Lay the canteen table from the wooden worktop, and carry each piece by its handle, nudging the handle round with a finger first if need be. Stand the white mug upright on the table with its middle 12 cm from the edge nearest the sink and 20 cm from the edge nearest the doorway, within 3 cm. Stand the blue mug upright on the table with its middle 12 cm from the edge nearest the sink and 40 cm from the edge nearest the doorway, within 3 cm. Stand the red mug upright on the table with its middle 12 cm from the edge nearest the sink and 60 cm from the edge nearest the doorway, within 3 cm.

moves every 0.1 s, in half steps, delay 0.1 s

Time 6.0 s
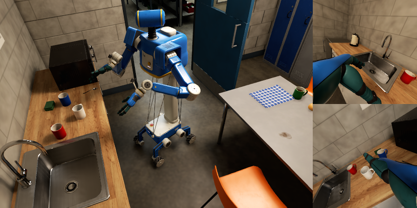C541 R381712574495540409404525516030t562600576i526640601m504650606e396750667 L428723507419559507508500600096t515512623i521394624m504394625e547723538

Rt503496503i497452505m501447512
Rt502496503i498458493m500446499
Rt503496502m500465492
Rt502498501
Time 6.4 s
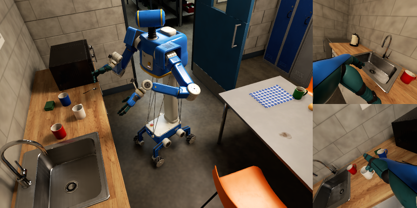C541 R381712574495540409404525516000t562598578i524596613m505609620e396750667 L428723507419559507508500600096t515512623i521394624m504394625e547723538

Rm500495498
Ri500499499
B502502499
B508510494
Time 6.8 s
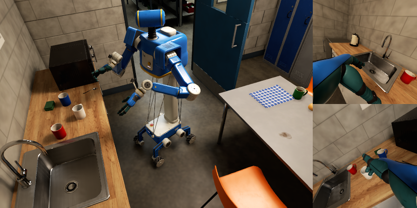C541 R381712574495540409404525516000t564596580i523581605m505584611e396750667 L428723507419559507508500600096t515512623i521394624m504394625e547723538

B517521488
B526532481
B533539476
B539545473
